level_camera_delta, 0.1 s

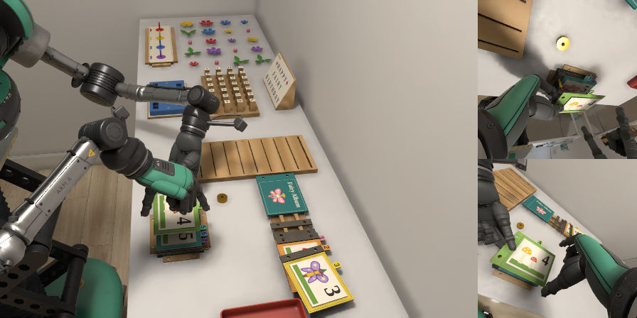R -110 602 601, -1 100 1, 99 1 15, 71, tips 16 -12 123, 15 105 124, 6 44 74, -10 40 66, -21 39 59. L -128 648 704, -34 10 -94, 4 -99 -12, 0, tips 15 -40 124, 24 -50 126, 6 -51 124, -11 -43 56, -22 -42 51. Base. Camera 719, 1 62 78, 100 -2 0

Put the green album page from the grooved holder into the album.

R500500500500500500501t500500500i500500500m500500499r500500499l501500500 L499507500501500501500t506464480i494520490m499517489r500500500l500500500 B500500500
